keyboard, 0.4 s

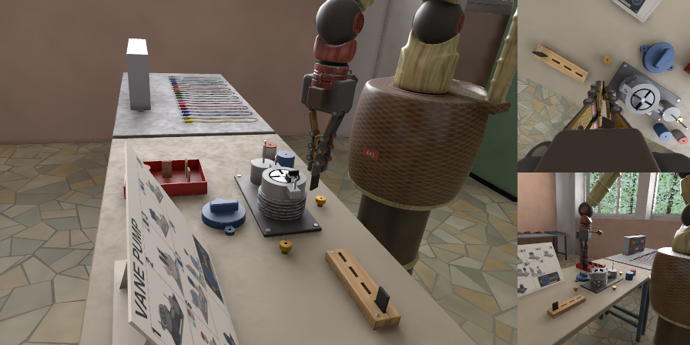R 144 307 709, -1 100 -1, -77 0 64, 4. Base. Camera 515, 3 43 90, 100 -7 0

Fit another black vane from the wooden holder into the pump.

> a55 f3 w88 e24 x4
